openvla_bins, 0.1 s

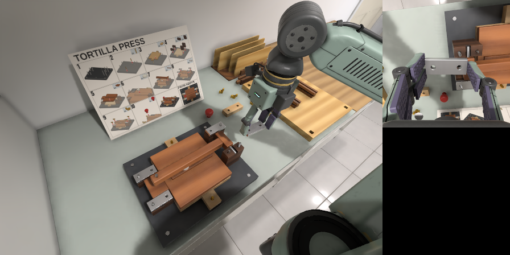R 173 -7 497, -3 63 78, -89 34 -31, 63. Base. Camera 1444, 3 -63 -78

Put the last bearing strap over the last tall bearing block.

119 133 126 129 125 123 114 128 128 128
